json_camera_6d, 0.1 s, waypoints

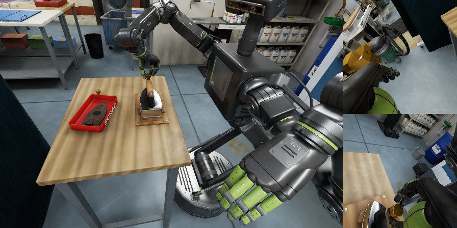R -113 -194 817, -6 76 65, 63 -48 62, 32, tips 15 23 125, 24 70 126, 7 70 126, -10 41 66, -22 39 60. L 144 141 323, -7 76 65, 89 -24 38, 96, tips 15 12 123, 21 -106 124, 4 -106 125, -13 -107 122, -28 -104 102. Base. Camera 1406, 6 -76 -65
{"right": {"position": [-0.113, -0.194, 0.817], "rotation": [-0.776, -0.448, 0.445, 0.628, -0.476, 0.616], "gripper": 0.032, "thumb": [0.015, 0.023, 0.125], "index": [0.024, 0.070, 0.126], "middle": [0.007, 0.070, 0.126], "ring": [-0.010, 0.041, 0.066], "little": [-0.022, 0.039, 0.060]}, "left": {"position": [0.144, 0.141, 0.323], "rotation": [-0.448, -0.607, 0.657, 0.891, -0.243, 0.383], "gripper": 0.096, "thumb": [0.015, 0.012, 0.123], "index": [0.021, -0.106, 0.124], "middle": [0.004, -0.106, 0.125], "ring": [-0.013, -0.107, 0.122], "little": [-0.028, -0.104, 0.102]}, "base": [0.000, 0.000, 0.000]}

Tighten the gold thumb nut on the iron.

{"right": {"position": [-0.113, -0.195, 0.818], "rotation": [-0.978, -0.176, 0.108, 0.197, -0.630, 0.751], "gripper": 0.033, "thumb": [0.015, 0.022, 0.125], "index": [0.024, 0.071, 0.125], "middle": [0.006, 0.071, 0.126], "ring": [-0.010, 0.041, 0.066], "little": [-0.021, 0.039, 0.058]}, "left": {"position": [0.144, 0.140, 0.324], "rotation": [-0.448, -0.606, 0.658, 0.891, -0.241, 0.385], "gripper": 0.096, "thumb": [0.015, 0.012, 0.123], "index": [0.021, -0.106, 0.124], "middle": [0.004, -0.106, 0.125], "ring": [-0.013, -0.107, 0.122], "little": [-0.028, -0.104, 0.102]}, "base": [0.000, 0.000, 0.001]}
